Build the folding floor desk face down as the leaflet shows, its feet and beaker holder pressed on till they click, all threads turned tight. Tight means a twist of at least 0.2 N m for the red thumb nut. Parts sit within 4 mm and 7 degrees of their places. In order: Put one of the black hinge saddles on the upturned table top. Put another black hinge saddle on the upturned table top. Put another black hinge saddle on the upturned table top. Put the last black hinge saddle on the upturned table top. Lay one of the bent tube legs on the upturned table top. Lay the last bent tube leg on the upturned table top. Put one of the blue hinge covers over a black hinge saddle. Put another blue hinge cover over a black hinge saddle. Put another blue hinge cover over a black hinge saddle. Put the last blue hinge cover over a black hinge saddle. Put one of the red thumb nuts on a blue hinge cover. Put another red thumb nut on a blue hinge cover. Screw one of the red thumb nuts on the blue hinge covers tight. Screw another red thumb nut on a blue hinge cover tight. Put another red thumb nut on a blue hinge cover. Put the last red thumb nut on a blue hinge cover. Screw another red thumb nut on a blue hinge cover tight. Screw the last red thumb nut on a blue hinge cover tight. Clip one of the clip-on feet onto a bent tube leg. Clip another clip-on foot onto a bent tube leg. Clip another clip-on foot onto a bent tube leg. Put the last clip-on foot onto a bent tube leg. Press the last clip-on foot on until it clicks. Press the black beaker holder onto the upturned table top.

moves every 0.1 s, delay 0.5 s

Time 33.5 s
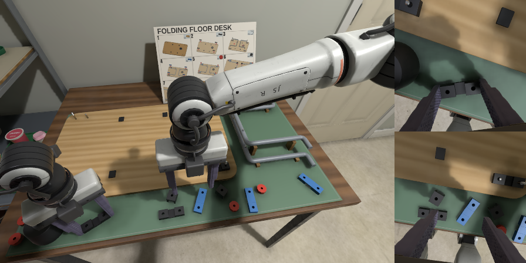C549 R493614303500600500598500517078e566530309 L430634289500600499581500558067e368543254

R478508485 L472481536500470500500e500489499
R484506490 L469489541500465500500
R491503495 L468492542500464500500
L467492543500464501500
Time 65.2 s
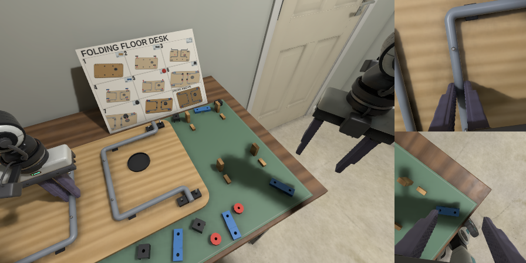C549 R570600313500600501581500442078e627534263 L409631305500600500410500457015e365542249

R500500507500504500460 L500483499
R500500511500506500460 L500471500500500500540
R500500514500508500500 L502461500500500500540
R500500517500509500472 L513462498500505500540
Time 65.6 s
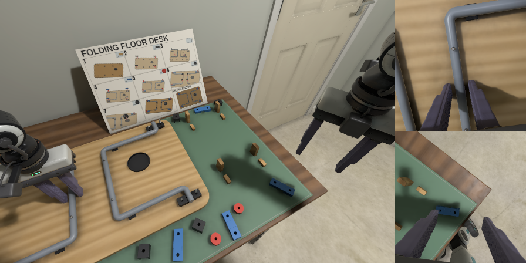C549 R570600313500600501581500442078e627534263 L409631305500600500410500457030e365542249

R500500520500510500500 L530472495500513500540e506487513
R500500522500512500500 L543485494500519500540e511489523
R500501524500513500500 L548497492499521500527
R500500526500514500500 L550503491499522500500
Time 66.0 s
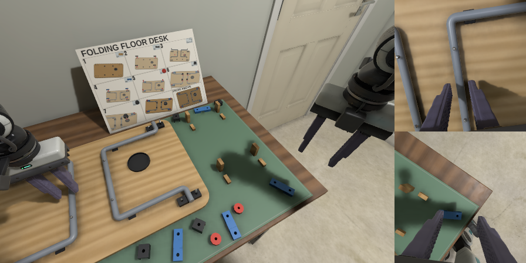C549 R570600316500600500577500436048e626534265 L409622305500600500410500457030e364540247

R499499527501514500500 L551505492500523500500
R499500526501513500500 L550505492500522499500
R500500526501513500500 L550505491500522499500
R500500526500514500500 L551505491500522499500e532500534
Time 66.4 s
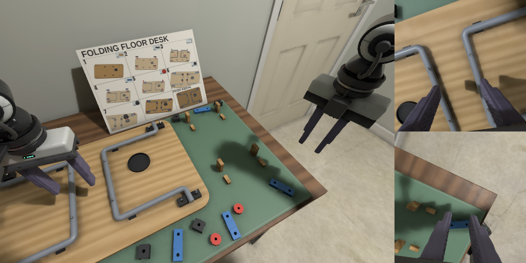C549 R570600325500600500565500424031e623533271 L423612303500600500403500477077e366535252

R500500526500514500500e487495515 L551505492500522499500e536499533
R500500525501514500500 L550505492500522499500
R500500525501514499500 L550505491500522500500
R500500525501513499500 L550504492500522500500
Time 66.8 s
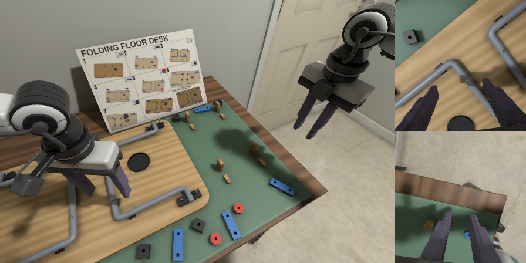C549 R570600337500600500548500412031e618532278 L445613299500600500401500511078e376535266

R500500524501512500500 L550504492500522499500
R500500521501511500500 L550505492500522499500
R499500519501510500500 L551505492500522499500
R499500518500509500500 L550504492500521499500
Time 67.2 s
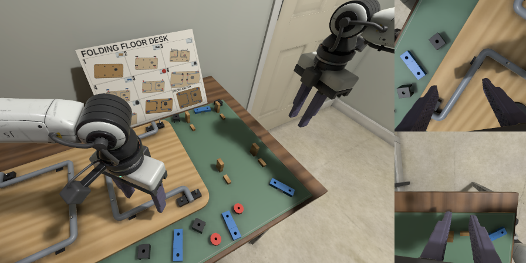C549 R570600348500600499528500404031e612531285 L468616294500600500410500544078e392536281

R500500516500509500500 L547504492500520499500
R500500514501508500500 L542504493500519499500
R500500512501506500500 L536503494500516499500
R500500510500505500500 L529503495501512499500
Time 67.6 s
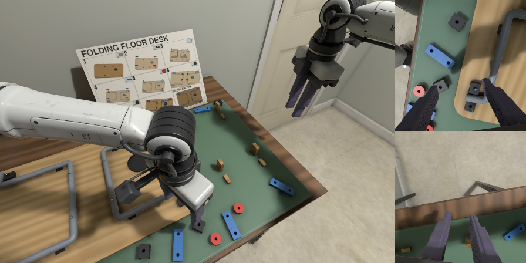C549 R570600358500600500510500400031e606531291 L490618291499600500430500572078e413538291

R500500508500504500500 L522502496501509499500
R500500505 L513501498500506499500
R500500502501501500500 L505500499
L501500500
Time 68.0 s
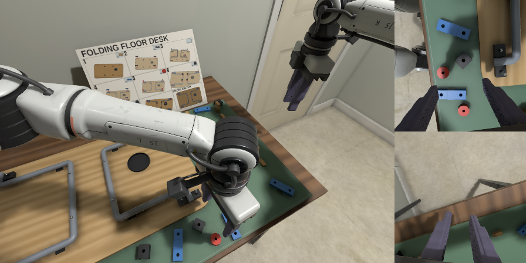C549 R570600365500600500497500400031e600532296 L510620287499600499455500589078e434541295

L500500500500500500500
hold
hold
L500511501
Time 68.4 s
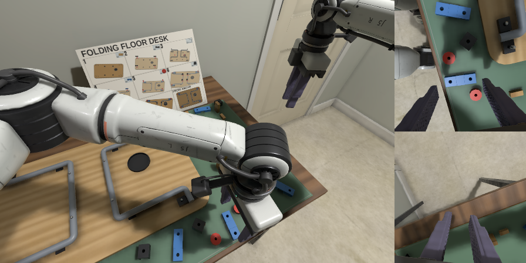C549 R570600368500600500492500400031e597532298 L518621285500600500466500594078e444542294

L500521501
L500525500
L500525500
L500520500
L500514500501501500500
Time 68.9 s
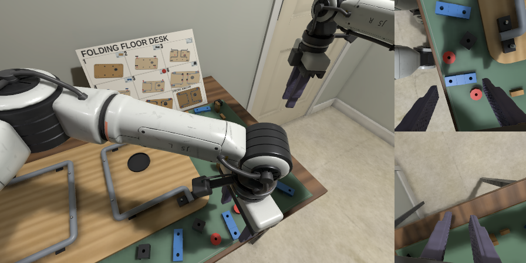C549 R570600368500600500492500400031e597532298 L518621285500600500466500594078e444542294

L500507500
L500502500500500500500
hold
L500500500500500500482
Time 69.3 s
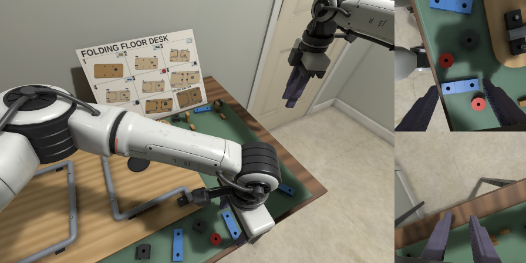C549 R570600368500600500492500400031e597532298 L518632285500600500466500594078e445547294

hold
hold
hold
hold
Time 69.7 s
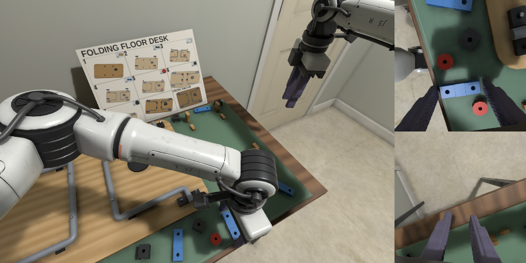C549 R570600368500600500492500400031e597532298 L518635286500600500467500594078e445549293

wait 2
L500500500500500500492
R500501501 L500498500
R499509503 L500487500
R497518505 L497476502500499500500
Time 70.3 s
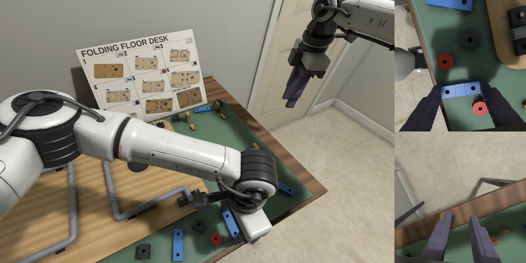C549 R570600368500600500492500400031e597532298 L518635285500600500467500594067e446549293

R496526508499500499500 L486470507500496500500
R495530510 L473470512499492500500
R495529509 L460479517499489500500
R496526508 L453490521500486500500
R498520506 L450496522500485501500
R498514505 L450498522500485501500e454493491
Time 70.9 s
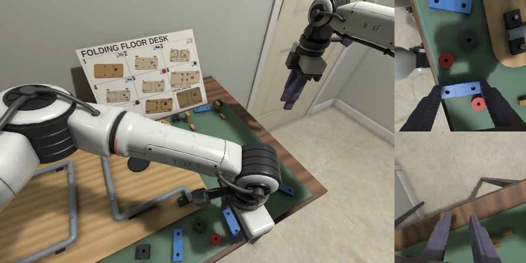C549 R570604369500600500492500400031e596534299 L517629286500600501466499594067e444546294

R499507503 L450498522500485501500e457494488
L450498522500485501500e457496485
L450498522500484501500e460495483
L450497522500484500500
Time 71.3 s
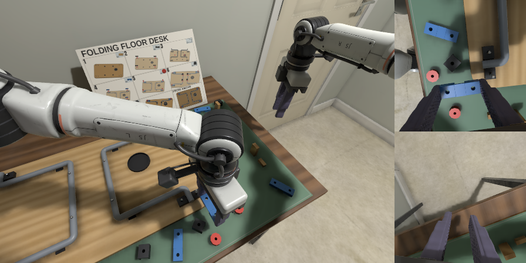C549 R568617373500600499492499400031e589540302 L502620293501600500451500587067e427540294

L450497523500485500500
L450497522500485501500
L450498522500485501500
L450498522500485501500
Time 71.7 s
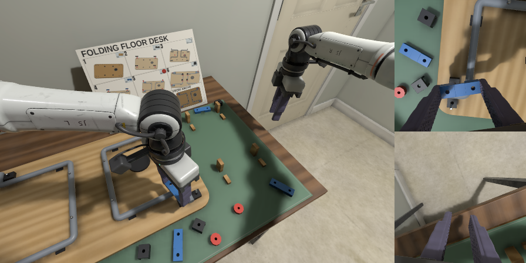C549 R567621374500600499492499400031e587542303 L480619303500600500432500574067e407538289

L450497522500485500500
L450497523500485500500
L450498522500485501500
L450498522500485501500
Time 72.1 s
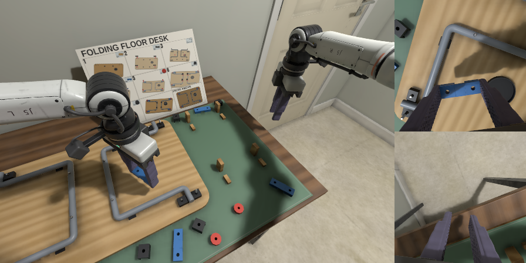C549 R567620374501600499492500400031e588542303 L458617313500600500417500556067e391537280

L451497523501485501500e493496492
L451497522501485501500
L452497522500485501500
L453497521500485500500
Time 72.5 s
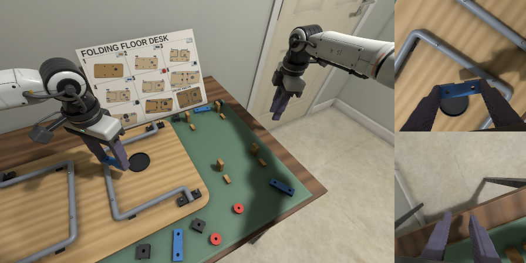C549 R567620374500600500492500400031e588542303 L435616324501600500406501535067e382537272

L459498518501487500500
L466498515501490501500
L474499512500493501500
L482499509500494501500
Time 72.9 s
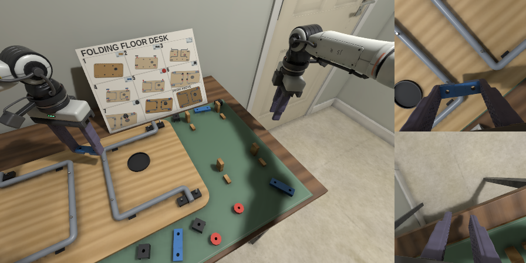C549 R567620374500600500492500400031e588542303 L414615334500600500401500512067e378536269

L491500504
hold
L500500500
hold
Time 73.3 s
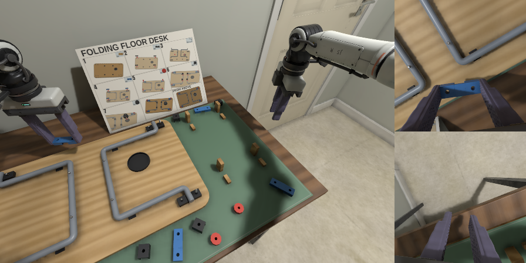C549 R567620374501600500492500400031e588542303 L395614342501600500400501492067e379537269

B500500501
B503500510
B507500526
R498501501 L498501500 B512500542
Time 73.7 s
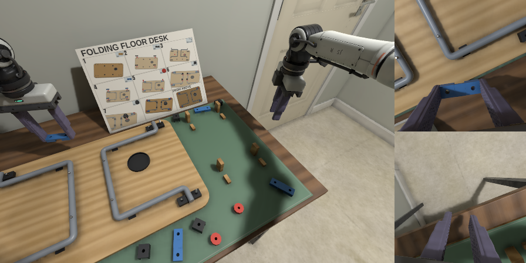C549 R567620374501600500492500400031e588542303 L390614344500600500401500487067e380537271

B516501555
R498500500 B518501562
L499500499 B518501563
B516501557
B513501546
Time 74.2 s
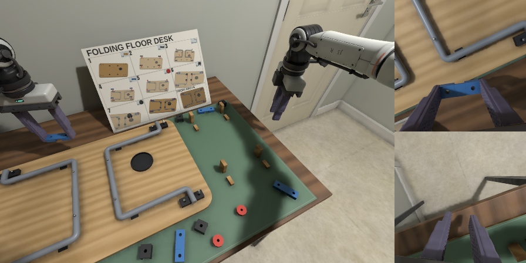C549 R567620375500600500492500400031e587542303 L390614345499600500401499487067e380537271

B508500531
R502500500 L502499501 B503500514
R503500499 L503499501
hold
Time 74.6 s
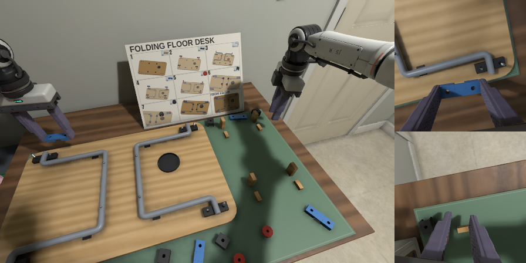C549 R567620374500600499492499400031e587542303 L390614344500600500401500487067e380537270

hold
hold
hold
hold
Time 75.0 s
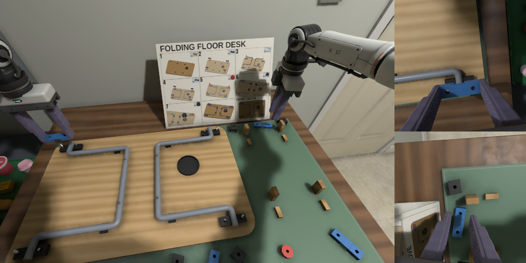C549 R567620374501600499492499400031e587542303 L390614344500600500401500487067e380537270

R499510500
R497521500500499500500
R497526501
R498525501
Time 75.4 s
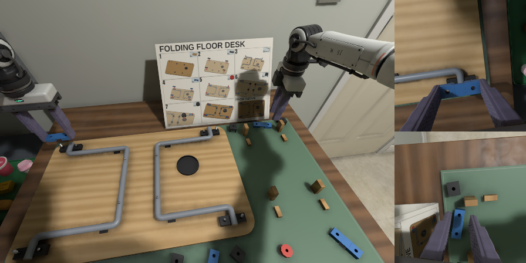C549 R567620374501600499492500400031e588542303 L391614344500600500401500487067e380537271

R499520500
R500514500501500501500
R500507500
R500502500
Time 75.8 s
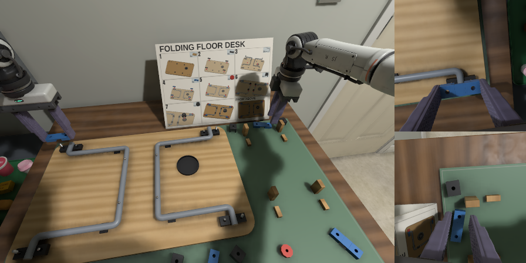C549 R567626374500600499493499400031e587544304 L390614344500600500401500487067e380537271

hold
R501500500500500500482
hold
hold
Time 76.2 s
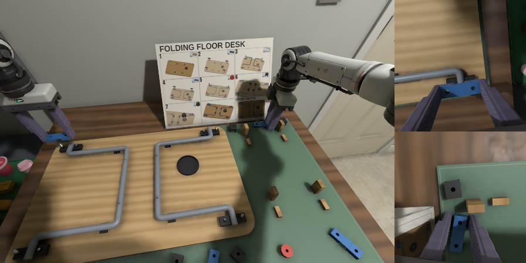C549 R566634374500600500493500400031e585548304 L390614344500600500401500487067e380537271

hold
hold
hold
hold
hold
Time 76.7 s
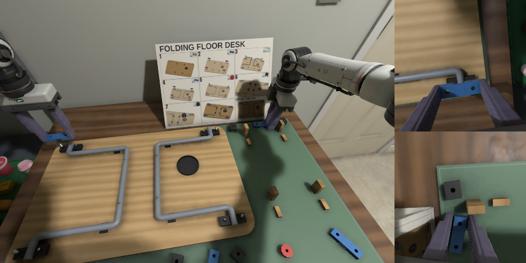C549 R566634374500600500493500400021e585549304 L390614344500600500401500487067e380537271

R500498500
R500488500
R498478500
R490470498500499500500
R480468495500498500500
R467476492500496500500
R456488490499494500500
R451496489499494500500
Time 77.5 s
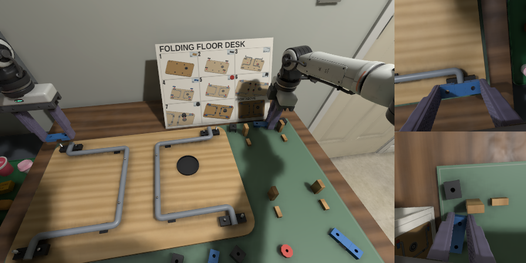C549 R566632374500600500493500400021e586548304 L390614344500600500401500487067e380537271

R450499489500494500500
R453500489500494500500
R456500490500494500500
R461500491500495501500
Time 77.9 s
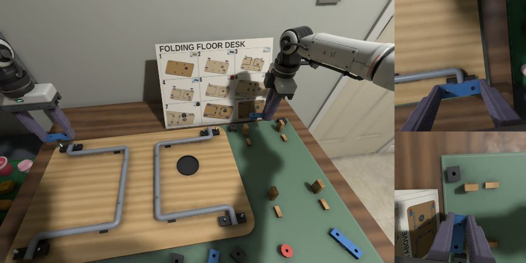C549 R558620373500600501496501400021e587541304 L390614344500600500401500487067e380537271

R467500493500496501500
R475500495500497501500
R483500496500498500500
R491500498
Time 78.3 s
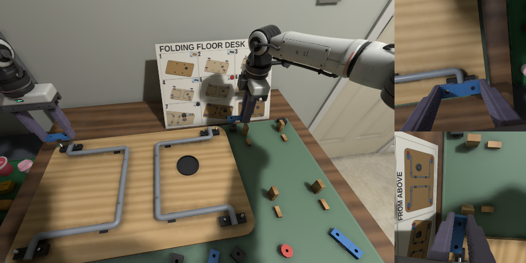C549 R536619368500600500506500400021e578541307 L390614344500600500401500487067e380537271

R497500499500499500500
hold
hold
hold
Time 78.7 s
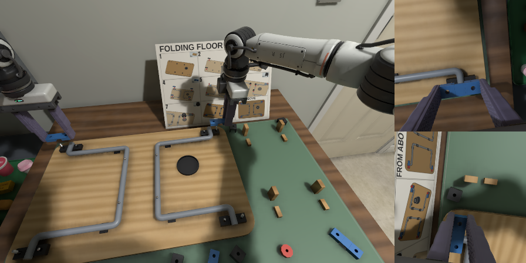C549 R522619365500600500512500401021e571541309 L390614344500600500401500487067e380537271

L500502501
L500504502
L500505502
L500505502
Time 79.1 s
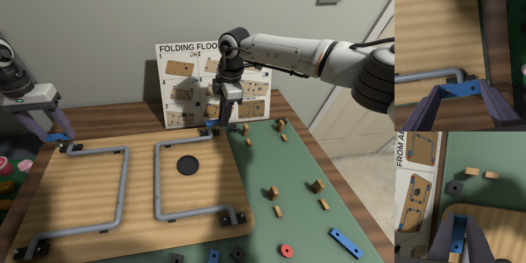C549 R519619364500600500513500401021e569541309 L390614344500600500401500487067e380537271

L499505502
L499505502
R498501500 L500505502
R496502500 L500505502
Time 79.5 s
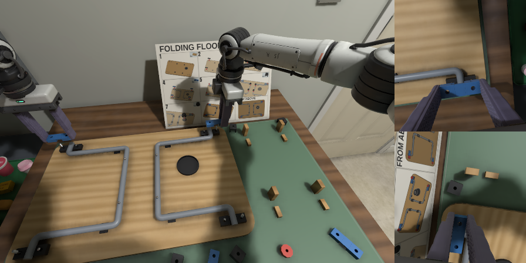C549 R519619364500600500513500401021e569541309 L390615345500600500401500487067e380538271

R495502500 L499505502
R495502500 L499505502
R495502499 L499504502
R495502499 L500504502
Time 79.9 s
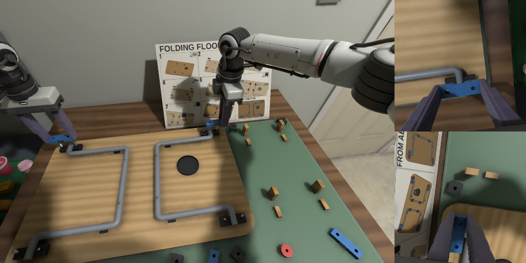C549 R519619364500600500513500401021e569541309 L390617346500600500401500487067e381539272

R495503500 L500505501
R496503500500501500500 L500505501
R497504500 L499505500
R499505500 L500505500
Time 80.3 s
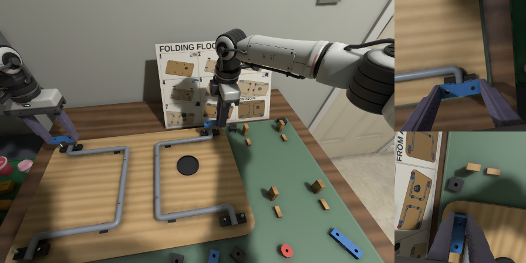C549 R517620364500600500513500401021e568542309 L390619347500600500401500487067e382540273

R500506500 L500506500
R500505500 L500505500
R500505500 L500505500
R500505500 L500505500
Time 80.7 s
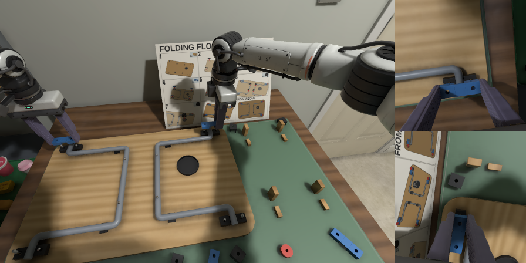C549 R515621364500600500513500401021e566542309 L390621347500600500401500487067e383541273

R500506500 L500505500
R500506500 L500505500
R500506500 L500506500
R500505500 L500505500
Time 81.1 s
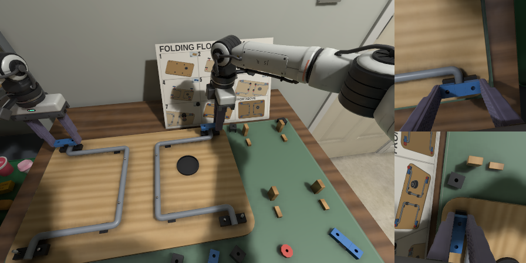C549 R515623364500600500513500401021e565543309 L390624347500600500401500487067e383542274

R500505500 L500505500
R500506500 L500505500
hold
hold
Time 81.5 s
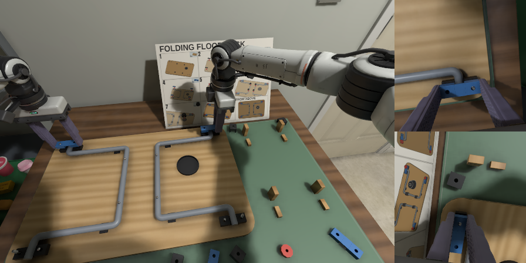C549 R515626364500600500513500401021e565545309 L390626347500600500401500487067e383543274

L500500500
hold
R500500500500500500510 L500500500500500500510
R500500500500500500508 L500500500500500500509
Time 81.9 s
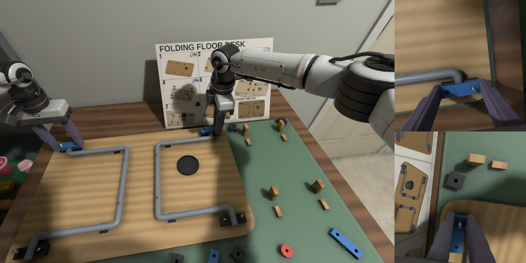C549 R515628364500600500513500401021e565546309 L390628347500600500401500487067e384544274

hold
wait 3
R500499500 L500498500
R500492500 L500488500
R500484500500500500540 L500476500500500499460
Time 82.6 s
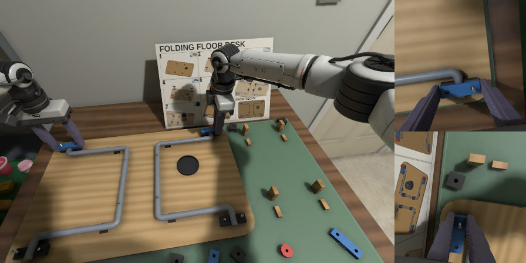C549 R515628364500600500513500401027e564546309 L390628347500600500401500487077e384545274

R502477498500500500540 L501465500501500499460
R505473496500499500540e510483500 L506460497500501500477
R514476488499497500540e523483497 L520466489500502500500
R522483481499496500540e533487493 L534479481500503500500
